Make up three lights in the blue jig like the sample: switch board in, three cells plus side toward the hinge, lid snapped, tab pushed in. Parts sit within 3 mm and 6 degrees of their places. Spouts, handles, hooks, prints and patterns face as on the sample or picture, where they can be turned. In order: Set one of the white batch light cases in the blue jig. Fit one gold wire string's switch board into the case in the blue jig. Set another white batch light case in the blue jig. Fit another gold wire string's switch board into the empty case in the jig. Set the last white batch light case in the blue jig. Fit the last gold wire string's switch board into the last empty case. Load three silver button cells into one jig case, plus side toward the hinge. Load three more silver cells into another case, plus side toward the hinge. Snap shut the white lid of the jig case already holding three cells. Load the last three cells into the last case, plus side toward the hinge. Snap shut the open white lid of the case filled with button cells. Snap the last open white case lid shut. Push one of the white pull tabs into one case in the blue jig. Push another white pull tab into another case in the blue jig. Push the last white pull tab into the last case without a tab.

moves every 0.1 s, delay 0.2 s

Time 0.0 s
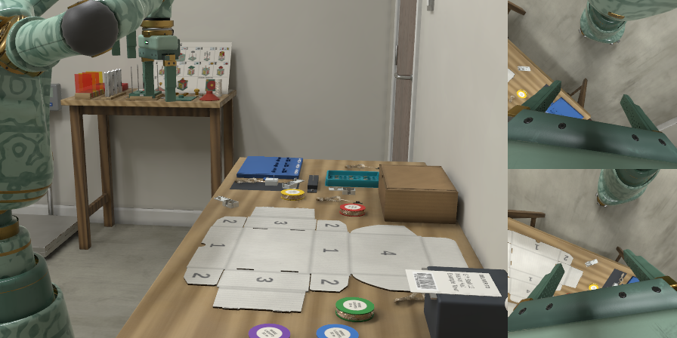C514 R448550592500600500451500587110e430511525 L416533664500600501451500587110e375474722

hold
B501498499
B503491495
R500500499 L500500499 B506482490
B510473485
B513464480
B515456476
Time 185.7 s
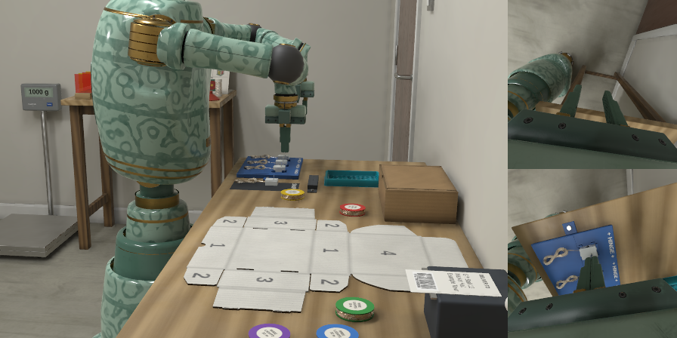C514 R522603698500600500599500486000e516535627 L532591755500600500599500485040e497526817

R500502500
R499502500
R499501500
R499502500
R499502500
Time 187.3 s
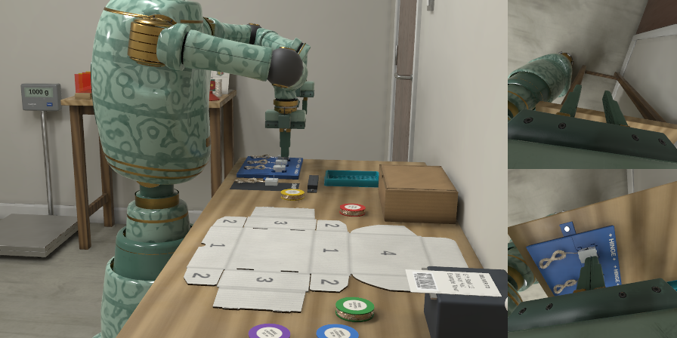C514 R522606698500600500599500486000e516537628 L531591755500600500599500485040e497526817

R500507500
hold
R499504500
R499502499500500500510
R499501500
R499501500
hold
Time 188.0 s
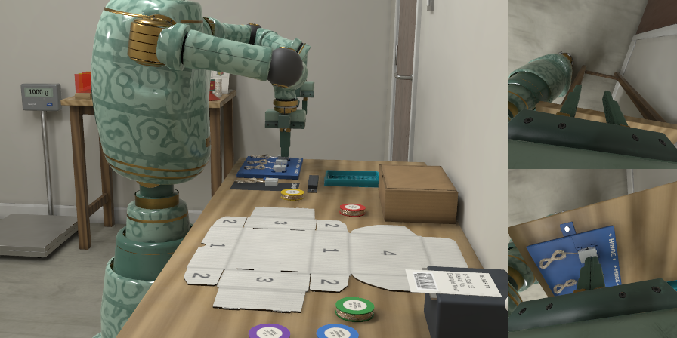C514 R522606698500600500599500486010e516536627 L532592755500600500599500485040e497526817

hold
hold
R499500500
R499497500
R499491498
R499472490
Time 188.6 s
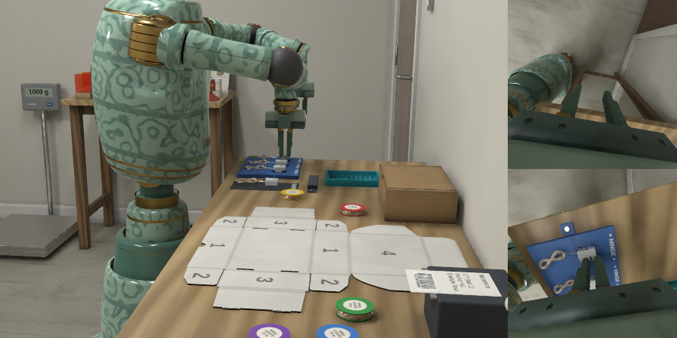C514 R521606698500600500599500486010e516536627 L532591755500600500599500485040e497526817

R498456482500500500530
R497456475
R497466474
R498481482
R499492492
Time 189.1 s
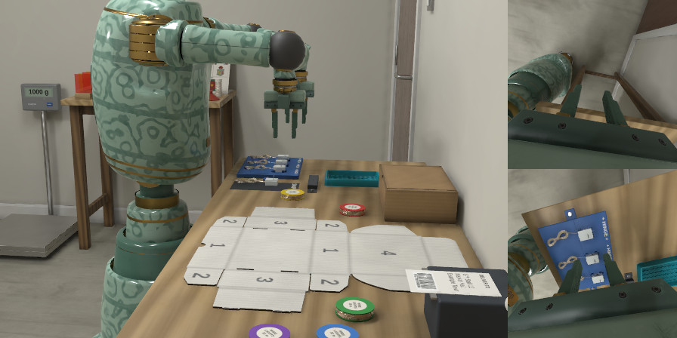C514 R521588689501600501599500486040e516524617 L531591755500600500599500485040e497526817

hold
hold
hold
hold
hold
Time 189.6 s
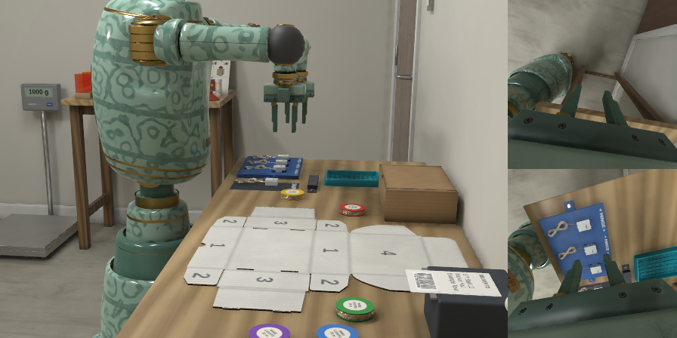C514 R520586687500600500599500486040e516523615 L532591755500600500599500485040e497526817

hold
hold
hold
hold
hold
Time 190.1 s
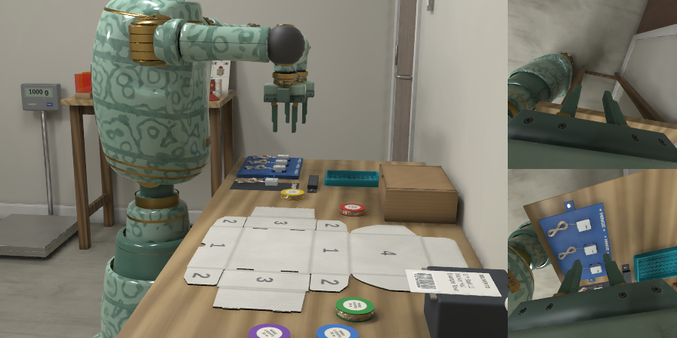C514 R520586687500600500599500486040e516523615 L532591755500600500599500485040e497526817

done
